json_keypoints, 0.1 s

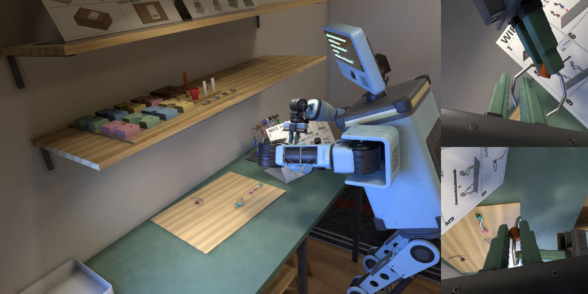R 503 -111 197, -3 41 -91, -100 -8 0, 15. L 497 -61 218, 92 -39 -2, -18 -40 -90, 14. Base. Camera -251 1272 916, 61 -68 -40, -77 -62 -12
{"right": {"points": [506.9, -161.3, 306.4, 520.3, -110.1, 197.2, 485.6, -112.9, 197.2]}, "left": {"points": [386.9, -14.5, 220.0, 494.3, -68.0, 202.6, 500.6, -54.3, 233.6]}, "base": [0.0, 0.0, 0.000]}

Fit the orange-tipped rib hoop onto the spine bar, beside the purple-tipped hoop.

{"right": {"points": [506.9, -161.3, 306.4, 512.9, -110.7, 197.3, 493.0, -112.3, 197.3]}, "left": {"points": [386.8, -14.6, 220.2, 493.6, -69.4, 199.6, 501.2, -53.1, 236.5]}, "base": [0.0, 0.1, 0.000]}
